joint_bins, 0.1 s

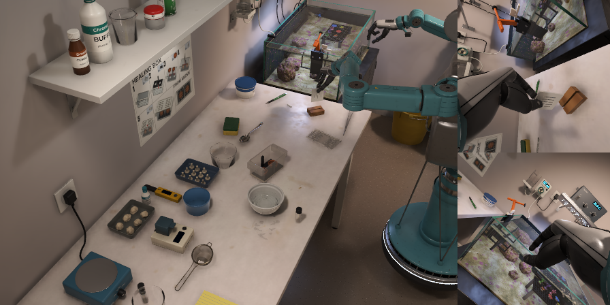R joints 49 62 -25 105 63 -45 8, 626 -333 197, 43 16 -89, 84 30 46, 4, tips 15 33 124, 16 61 125, 7 43 74. L joints 97 28 -90 93 43 -68 30, 650 120 128, 26 37 -89, -82 57 0, 0, tips 15 -39 124, 16 -52 126, 7 -44 68. Torso joints 212. Base. Camera -217 1809 1288, 49 -60 -63, -78 -63 -2

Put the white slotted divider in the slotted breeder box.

128 128 128 128 128 128 128 12 128 128 128 128 128 128 128 128 128 131 128 130 128 131 125 126 0 128 128 128 128 128 128 128 128 128 128 128 128 128
